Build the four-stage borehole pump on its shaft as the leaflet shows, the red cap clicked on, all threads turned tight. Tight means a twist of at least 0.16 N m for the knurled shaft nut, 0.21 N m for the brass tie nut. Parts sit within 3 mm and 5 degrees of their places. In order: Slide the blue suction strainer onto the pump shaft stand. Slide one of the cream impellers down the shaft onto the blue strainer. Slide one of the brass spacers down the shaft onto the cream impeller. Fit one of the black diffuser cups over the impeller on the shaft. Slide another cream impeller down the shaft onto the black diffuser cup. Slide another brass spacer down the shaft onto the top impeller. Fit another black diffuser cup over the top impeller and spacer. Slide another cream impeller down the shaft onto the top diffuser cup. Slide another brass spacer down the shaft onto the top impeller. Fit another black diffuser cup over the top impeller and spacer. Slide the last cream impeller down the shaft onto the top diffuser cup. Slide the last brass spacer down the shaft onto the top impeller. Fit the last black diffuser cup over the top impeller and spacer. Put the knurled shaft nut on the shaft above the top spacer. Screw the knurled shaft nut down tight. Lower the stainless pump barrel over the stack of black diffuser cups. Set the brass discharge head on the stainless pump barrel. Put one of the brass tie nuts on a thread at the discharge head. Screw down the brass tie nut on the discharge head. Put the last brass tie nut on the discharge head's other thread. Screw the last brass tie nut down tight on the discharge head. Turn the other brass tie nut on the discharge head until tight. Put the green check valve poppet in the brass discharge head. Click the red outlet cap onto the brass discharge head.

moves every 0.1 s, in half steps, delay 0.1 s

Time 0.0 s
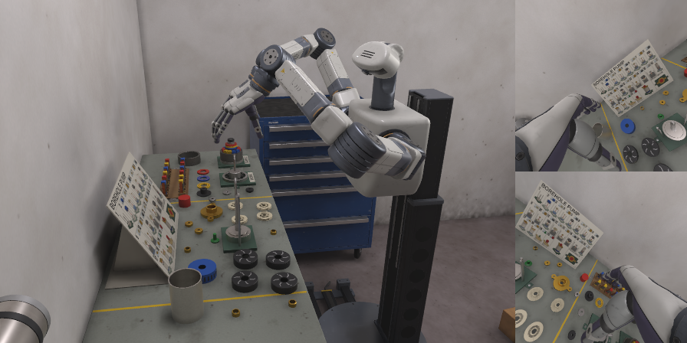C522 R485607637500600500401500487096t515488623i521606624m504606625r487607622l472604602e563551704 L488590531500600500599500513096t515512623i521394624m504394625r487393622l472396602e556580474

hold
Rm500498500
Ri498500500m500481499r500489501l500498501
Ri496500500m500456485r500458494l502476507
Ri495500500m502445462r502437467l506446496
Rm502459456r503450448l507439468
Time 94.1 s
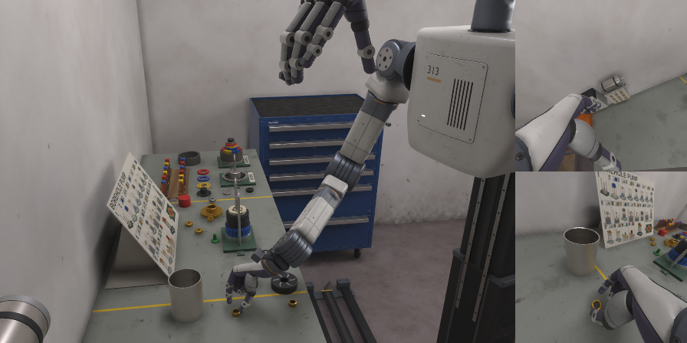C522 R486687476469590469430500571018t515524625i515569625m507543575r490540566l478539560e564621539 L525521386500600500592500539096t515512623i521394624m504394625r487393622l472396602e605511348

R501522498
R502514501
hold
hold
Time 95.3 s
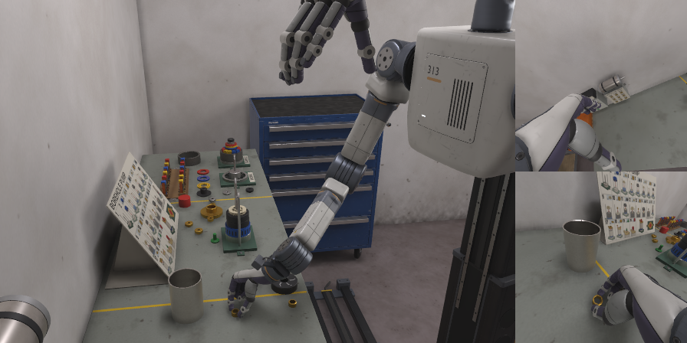C522 R487691476469590469429500571008t515531624i515564625m507544574r490540566l478539559e564621538 L525521386500600500592500539096t515512623i521394624m504394625r487393622l472396602e605511348

Rm500500497
Rt500507498m500500497r500500497l501501497
Rm500500497r500500497l501500497
Rm500500497l500500498
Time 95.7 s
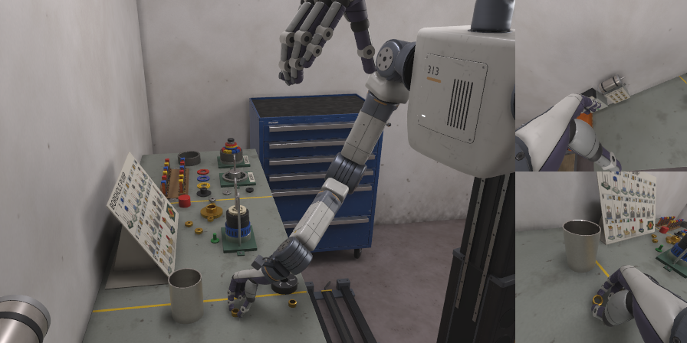C522 R487691476469590469429500571007t515531624i515564625m507544570r490540562l479540556e564621537 L525521386500600500592500539096t515512623i521394624m504394625r487393622l472396602e605511348

Rm500500497r500500497l500500498
hold
R500492500m500500497r499501498l500501498
R500476500
R499458502500504500500e495496513
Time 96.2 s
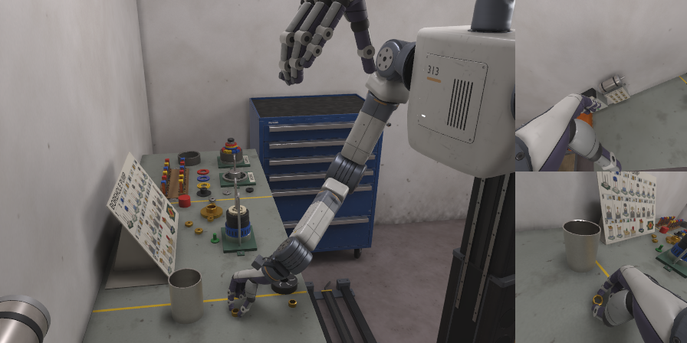C522 R487690476469590469429500571007t515531624i515564625m507544566r490541559l479540553e564621538 L525521386500600500592500539096t515512623i521394624m504394625r487393622l472396602e605511348

R499440502500508500500m500501498r500501499l500501499e495496513
R499430513500512500500e497496518
R500428532500514500500
R500432558500516500500
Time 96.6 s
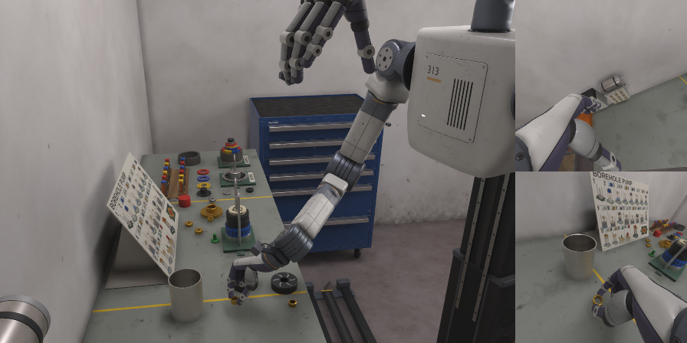C522 R486678477467590471434500575008t515531624i515564625m507545564r490542558l478541552e563620542 L525521386500600500592500539096t515512623i521394624m504394625r487393622l472396602e605511348

R500432580500518500500
R497436592500520500500
R497438596500520500500e506480563
R498442594500520500500e504476564
